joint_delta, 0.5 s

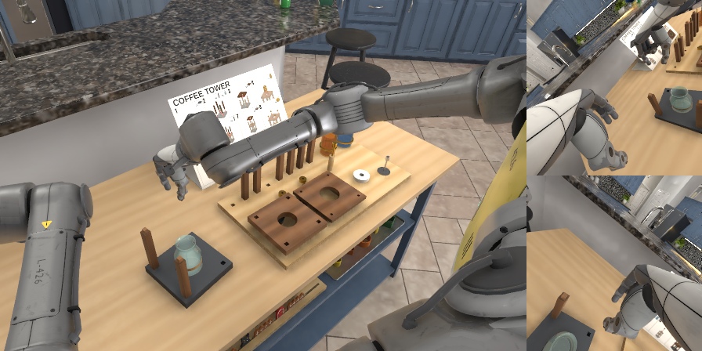R joints 61 18 -68 85 25 -85 85, 715 37 228, 2 1 -100, 99 -15 2, 17, tips 15 27 134, 16 75 136, 7 46 78, -11 44 71. L joints 47 55 -44 93 70 -58 0, 726 287 262, 0 0 -100, -77 64 0, 60, tips 12 -13 134, 26 -89 135, 7 -89 135, -11 -44 71. Torso joints 861. Base. Camera 186 463 836, 42 -64 -65, -83 -56 2

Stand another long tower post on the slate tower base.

R429658545660510481479499t500500500i500500500m499501501r500500500 L500501500500500500499501t500501500i500499500m500500500r500500500 B500500500
